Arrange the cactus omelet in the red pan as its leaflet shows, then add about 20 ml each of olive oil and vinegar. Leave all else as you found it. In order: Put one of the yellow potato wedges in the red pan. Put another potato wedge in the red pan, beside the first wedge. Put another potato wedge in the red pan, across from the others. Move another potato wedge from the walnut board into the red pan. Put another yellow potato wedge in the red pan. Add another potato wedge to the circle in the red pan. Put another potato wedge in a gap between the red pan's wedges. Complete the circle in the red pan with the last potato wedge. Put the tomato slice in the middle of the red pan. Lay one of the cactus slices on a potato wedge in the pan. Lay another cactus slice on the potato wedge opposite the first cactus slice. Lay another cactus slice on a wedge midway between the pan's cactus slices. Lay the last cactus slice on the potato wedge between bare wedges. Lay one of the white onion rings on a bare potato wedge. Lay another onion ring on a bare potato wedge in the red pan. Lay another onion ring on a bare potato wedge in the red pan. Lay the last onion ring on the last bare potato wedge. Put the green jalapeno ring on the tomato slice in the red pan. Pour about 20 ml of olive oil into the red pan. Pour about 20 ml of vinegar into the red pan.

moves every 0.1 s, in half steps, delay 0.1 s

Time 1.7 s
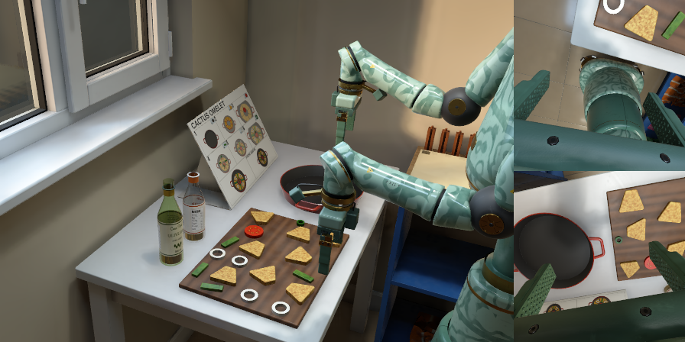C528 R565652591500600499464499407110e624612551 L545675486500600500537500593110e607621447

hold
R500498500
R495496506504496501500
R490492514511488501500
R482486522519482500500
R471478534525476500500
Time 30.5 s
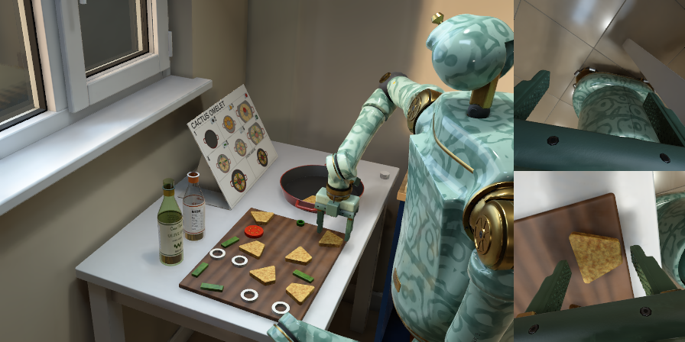C528 R561719567501600500589499454070e601624613 L521741438499600500504500600110e592690420

R500520500
R500510500
hold
hold
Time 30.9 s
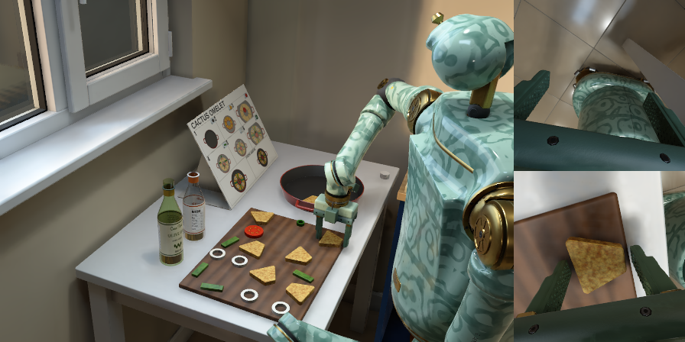C528 R561722567501600500589500454070e600627613 L521741438499600500504500600110e592690420

R501498498500500500482
hold
R500500500
hold
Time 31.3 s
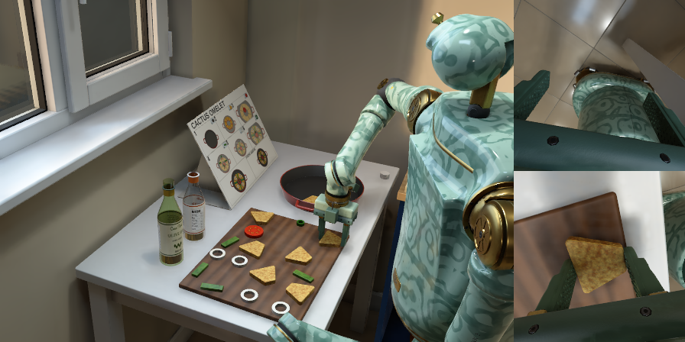C528 R561722567501600500589500454055e600627613 L521741438499600500504500600110e592690420

R500496500
R500482500
R500464503
R497456524500506500500
R496458550500512500500
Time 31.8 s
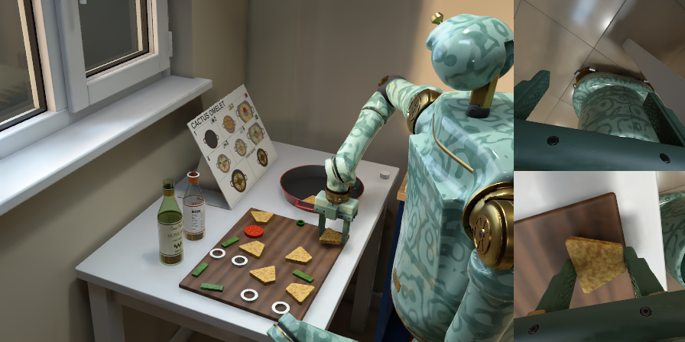C528 R561716569500600500588500452055e602620614 L521741438499600500504500600110e592690420

R497466577500518500500
R494476598500522500500
R493486605500524500500e525446498
R494490608500524500500e524464497
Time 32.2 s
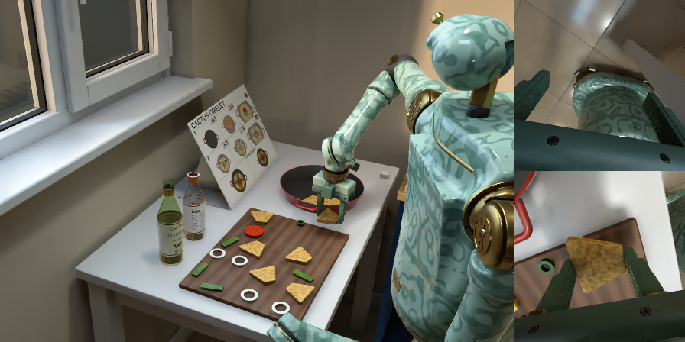C528 R560711586501600500581500441055e606606614 L521741438499600500504500600110e592690420

R492494610500524500500
R494498608502524501500
R492500610502524501500
R494502611502526501500
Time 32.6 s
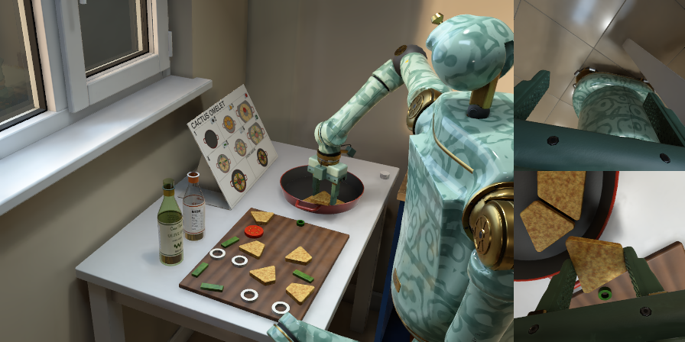C528 R558710610500600500568500427055e608603614 L521741438499600500504500600110e592690420

R494506608500526500500
R492508607500524500500
R492510607502522501500
R495514604503522500500
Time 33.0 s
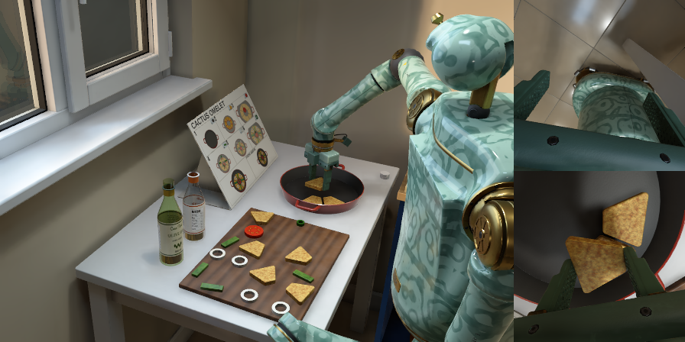C528 R556712634500600499553499415055e606609614 L521741438499600500504500600110e592690420

R496520597503522500500
R495524583503520500500
R494526561503516500500
R497526537501510498500
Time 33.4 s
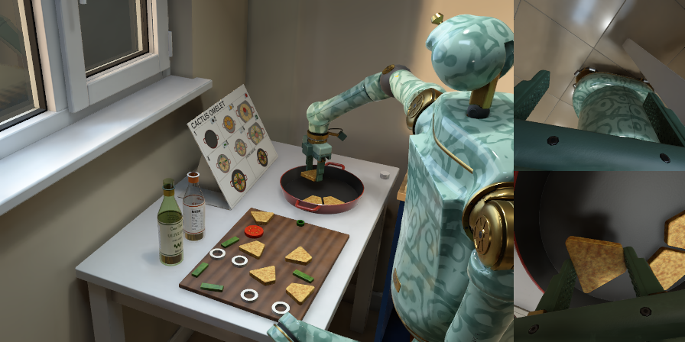C528 R555716654500600500539500408055e599622613 L521741438499600500504500600110e592690420

R501518517
hold
hold
hold
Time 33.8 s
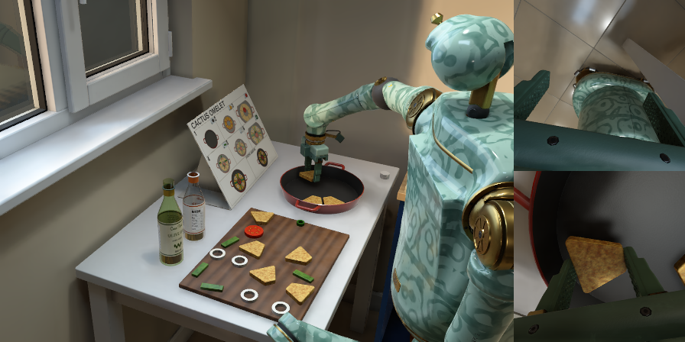C528 R555719658500600500537500407055e597626613 L521741438499600500504500600110e592690420

R500500500
hold
R498506499502500501500
R500520497
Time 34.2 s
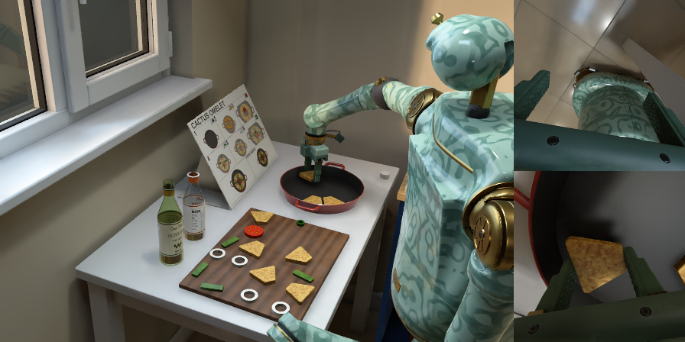C528 R555720658500600500536500407055e597626613 L521741438499600500504500600110e592690420

R501526498
R500520500
R500512500499500502509
hold
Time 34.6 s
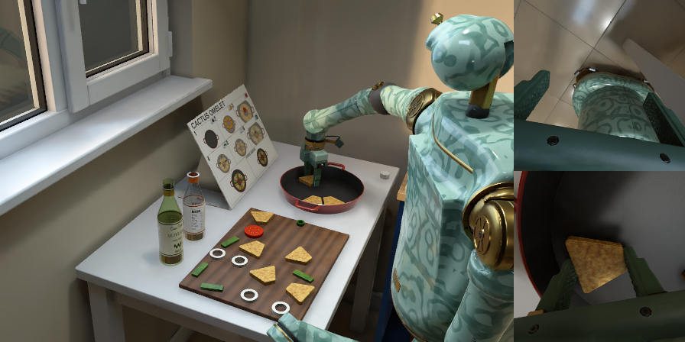C528 R555725658500600500536500407064e595630612 L521741438499600500504500600110e592690420

hold
hold
R500490500
R501472498
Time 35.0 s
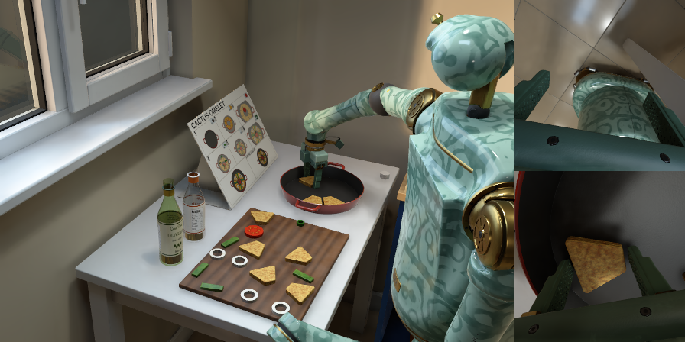C528 R555724658500600500536500407064e596630612 L521741438499600500504500600110e592690420

R494458489500502500500
R482452471500506500500
R465458449500512500500
R454470428500516500500
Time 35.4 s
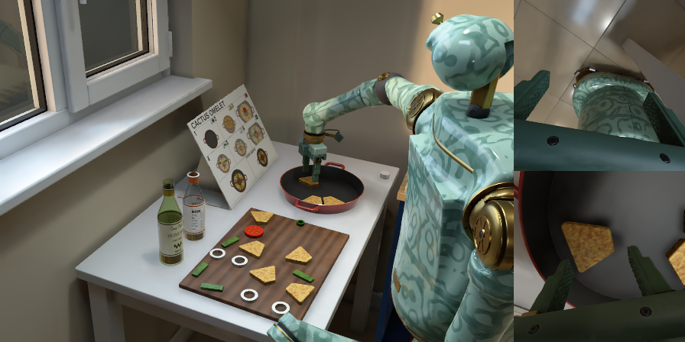C528 R550715651500600500532501405064e599621614 L521741438499600500504500600110e592690420

R444480417500516500500
R443486413500516500500
R441490412497518500500
R441494412497518500500
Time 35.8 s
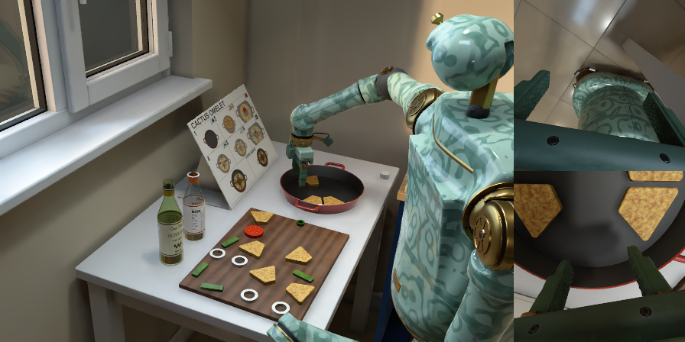C528 R536711630500600500518500402064e599620614 L521741438499600500504500600110e592690420

R440498411500516500500
R441502412500516500500
R440502414499518502500
R441504412499518502500e454532486
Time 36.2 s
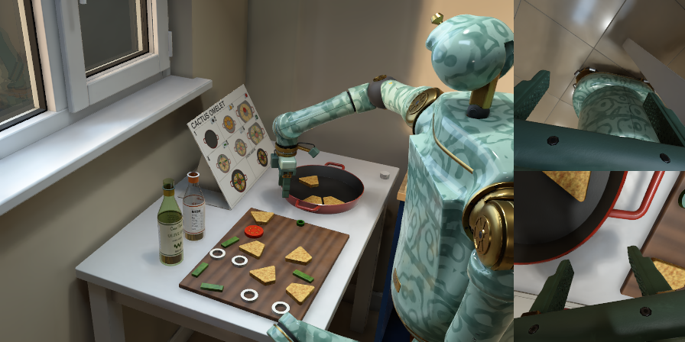C528 R525711613500600500507500400064e592627612 L521741438499600500504500600110e592690420

R444508415500516500500
R448510423500516500500
R459514438500512500500
R470516455499508502500
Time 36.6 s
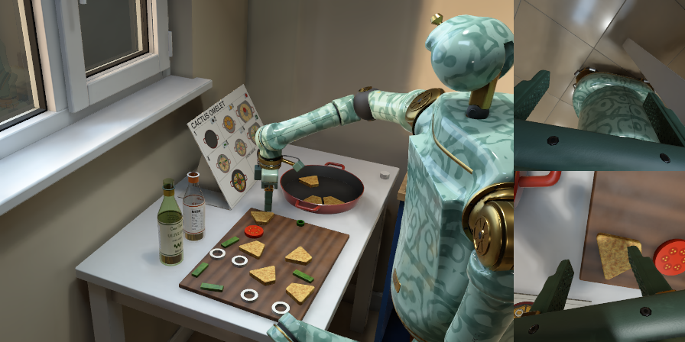C528 R514714597500600501495501400064e582635608 L521741438499600500504500600110e592690420

R484512473499506502500
hold
R500500497
R500500500
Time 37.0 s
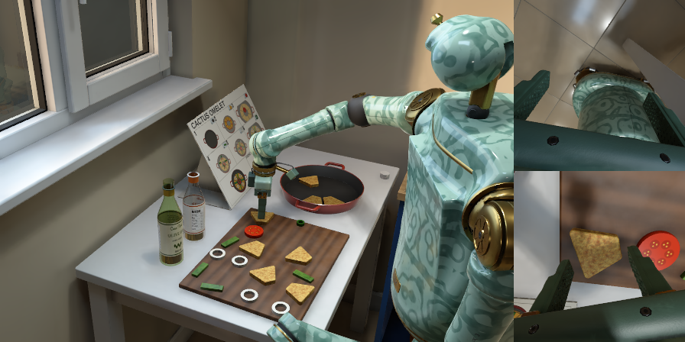C528 R511715593500600500493500400064e579637606 L521741438499600500504500600110e592690420

hold
R502510501
R502528501
R503534500500498497500
R500526500
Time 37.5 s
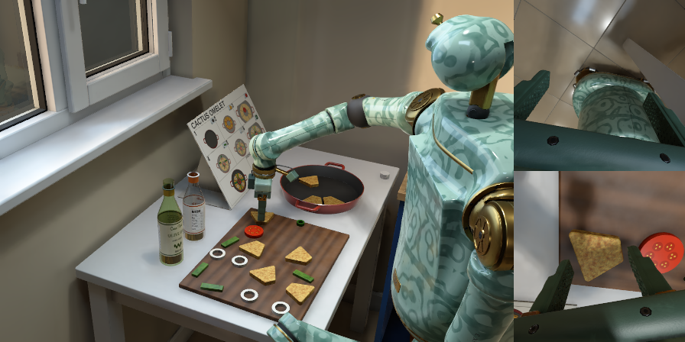C528 R511720593500600500493500400064e578639605 L521741438499600500504500600110e592690420

R500514500500500500500
hold
R502500501
hold
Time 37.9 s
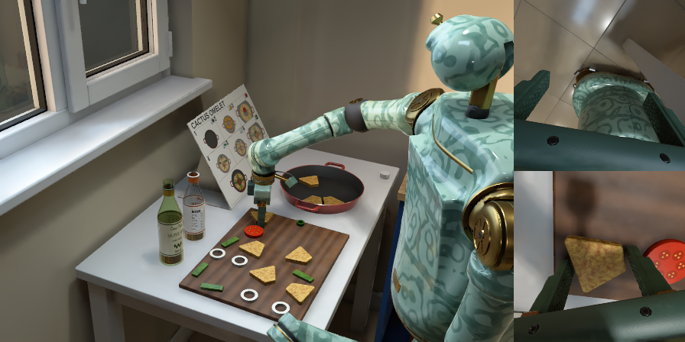C528 R511722593501600500493500400064e578640604 L521741438499600500504500600110e592690420

R500500500500500500488
hold
hold
hold
R501488498
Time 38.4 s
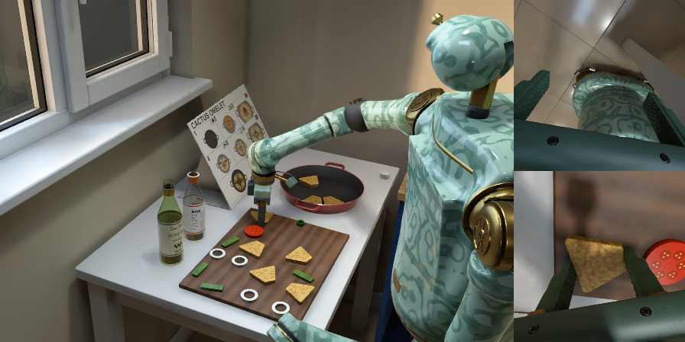C528 R511723594501600500493500400055e578640604 L521741438499600500504500600110e592690420

R501470498
R508458509500502500500
R523456525500504500500
R540462545500506500500
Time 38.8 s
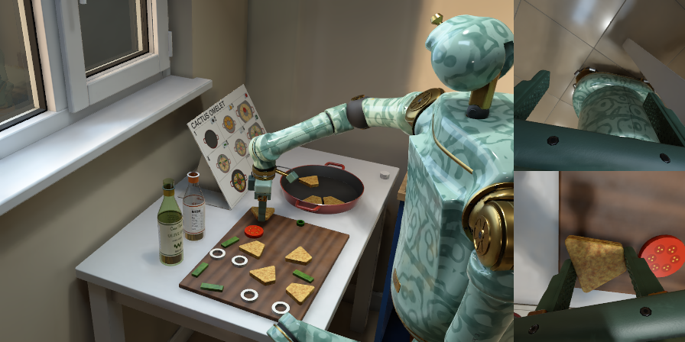C528 R513716595500600500492500400055e581635607 L521741438499600500504500600110e592690420

R557472563500510500500
R566480573500512500500
R569488576500512500500
R569492576500512500500
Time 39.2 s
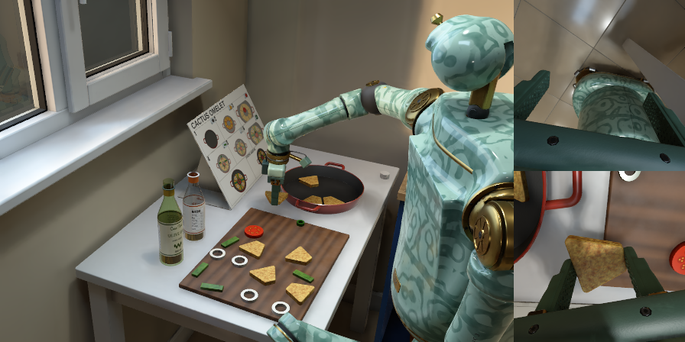C528 R525711609500600500485500401055e593625612 L521741438499600500504500600110e592690420

R569496576498510499500
R571500577498512499500
R569502579500512500500
R568504577500512500500
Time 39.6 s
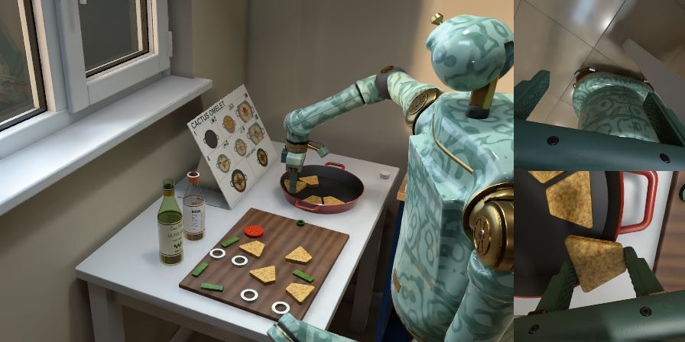C528 R540710626500600500476500403055e602616614 L521741438499600500504500600110e592690420

R568506577501512498500
R569510576501512498500
R571512577500512500500
R565516572500510500500
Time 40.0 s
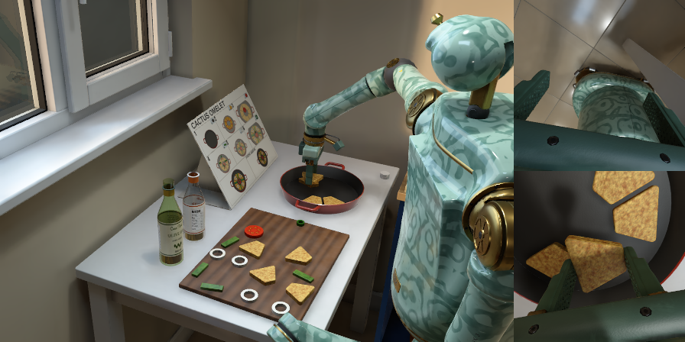C528 R555713643501600500467500406055e605612614 L521741438499600500504500600110e592690420

R557520565502510501500
R546524551503508500500
R532526533501506498500
R517520517
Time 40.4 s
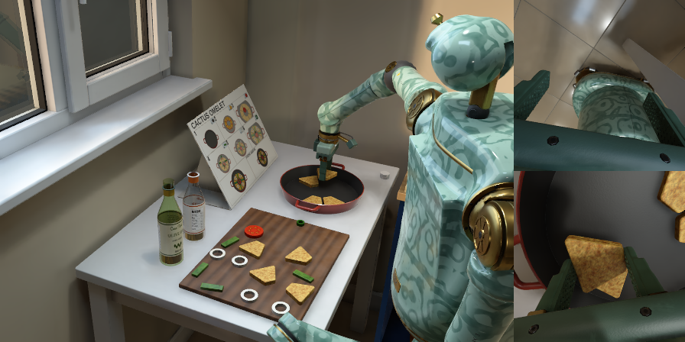C528 R567718657500600500460500408055e603617614 L521741438499600500504500600110e592690420

hold
R502500501
hold
hold
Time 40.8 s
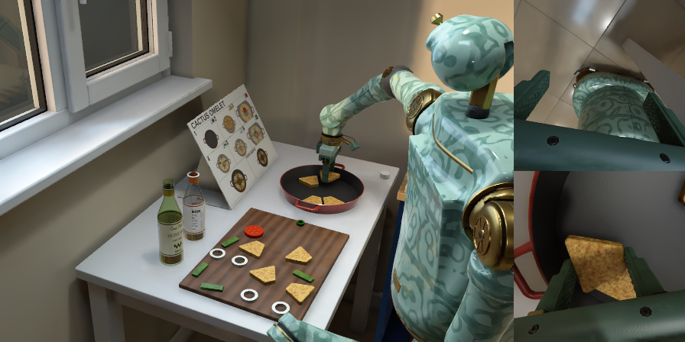C528 R568720658501600500460500408055e603618614 L521741438499600500504500600110e592690420

hold
hold
hold
R498498499
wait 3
R501514498500500503500
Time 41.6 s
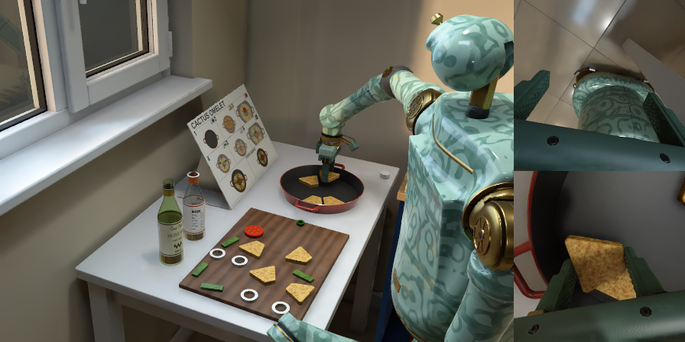C528 R568719658501600500460500408055e603618614 L521741438499600500504500600110e592690420

R503526497
R501524496
R500514500500500500509
R500508500
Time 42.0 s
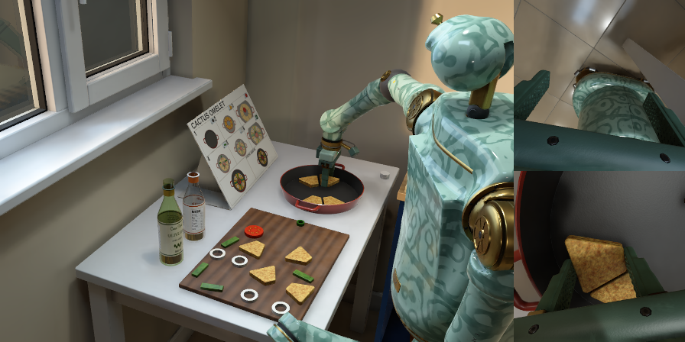C528 R568724657499600500460500408060e602621614 L521741438499600500504500600110e592690420

hold
hold
R503496500
R503480500
R500464494500498500500
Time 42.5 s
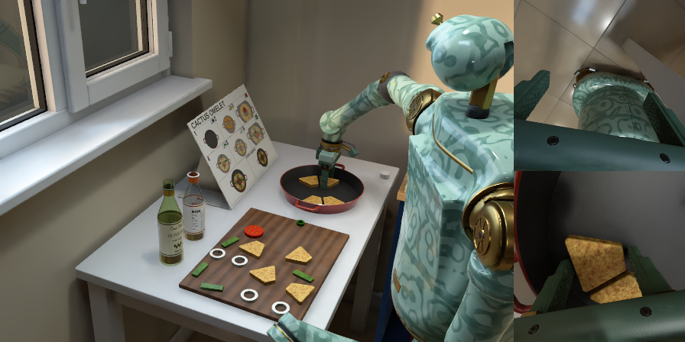C528 R568724657500600500460500408064e602620614 L521741438499600500504500600110e592690420

R493456475500492500500
R487458451500484500506
R479464424500474500500
R475472404500468500500
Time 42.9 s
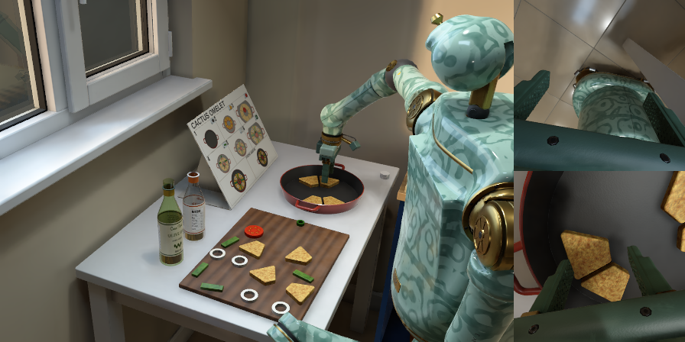C528 R566715650500600501468500405070e607609614 L521741438499600500504500600110e592690420

R471478396498466499500
R471484393497466500500e513482498
R470488394497466500500
R471490396500464500500
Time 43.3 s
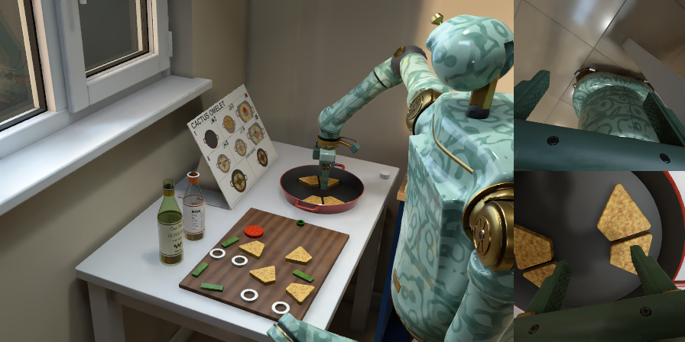C528 R560711627499600500494500400070e609603614 L521741438499600500504500600110e592690420

R471494393500464500500
R470494394498466499500
R471496396498466499500
R470498394499464502500
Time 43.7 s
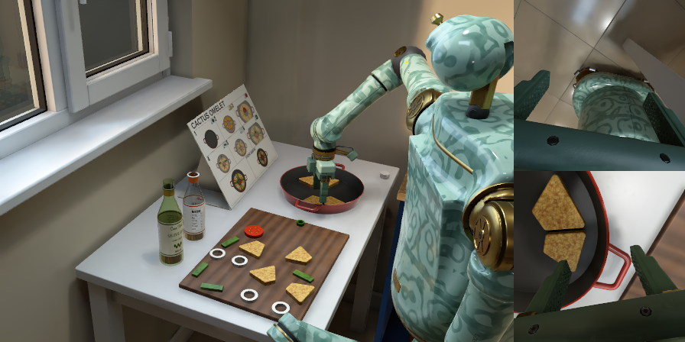C528 R553709604500600501520501402070e607607614 L521741438499600500504500600110e592690420

R470500394499466502500
R471500393498466499500
R471502393498466499500
R470504394500466500500
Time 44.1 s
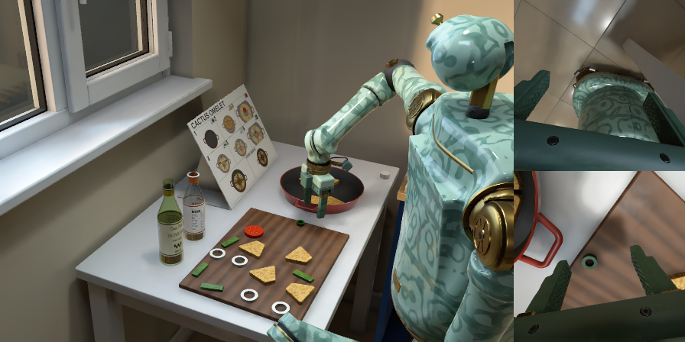C528 R547709581500600500546500411070e600620614 L521741438499600500504500600110e592690420

R471506396500464500500
R471508396500464500500e440582472
R473512405500468500500e439574466
R476516418500474500500e446566464
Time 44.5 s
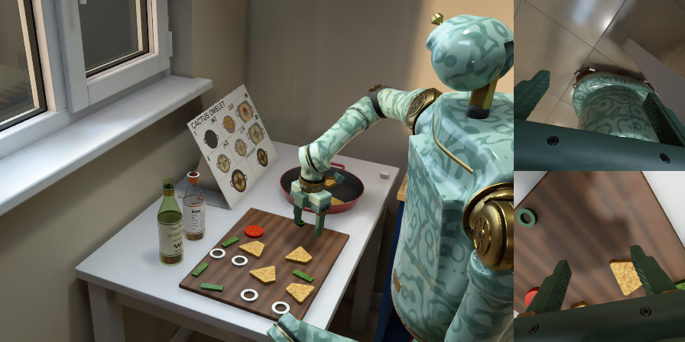C528 R540710558500600500568500426070e587638608 L521741438499600500504500600110e592690420

R484522439500480500500e460550470
R492522461500486500500
R496514480
hold
